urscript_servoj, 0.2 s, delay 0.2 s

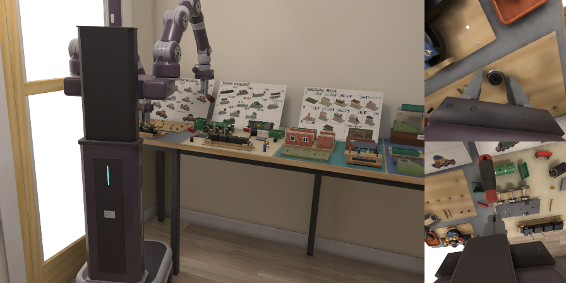R joints 17 30 21 96 0 30 0, 463 -315 227, 7 -2 -100, -29 -96 0, 5. L joints -18 72 25 49 1 35 -38, 525 37 16, -1 -1 -100, 82 57 -1, 51. Torso joints 829. Base. Camera -1618 -545 507, 96 8 -26, 9 -100 3
servoj([0.3029, 0.5182, 0.3654, 1.6669, -0.0030, 0.5165, -0.0035]) # right
rq_move(241) # right
servoj([-0.3110, 1.2534, 0.4285, 0.8495, 0.0153, 0.6142, -0.6685]) # left
rq_move(117) # left
set_torso([0.829])
set_base([0.000, 0.000, 0.0000])

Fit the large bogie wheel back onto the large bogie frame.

servoj([0.3026, 0.5173, 0.3655, 1.6676, -0.0032, 0.5154, -0.0031]) # right
rq_move(255) # right
servoj([-0.3093, 1.2559, 0.4250, 0.8469, 0.0133, 0.6207, -0.6688]) # left
rq_move(191) # left
set_base([0.000, 0.000, 0.0001])
